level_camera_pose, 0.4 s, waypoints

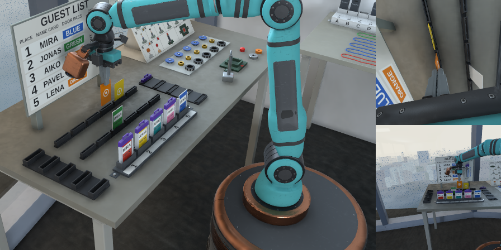R -241 761 1345, 0 100 0, 87 0 -50, 1. Camera 1666, 3 57 82, 100 -6 0
R440690586500600500587500450001

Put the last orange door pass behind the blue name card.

R455673586500600500587500450000
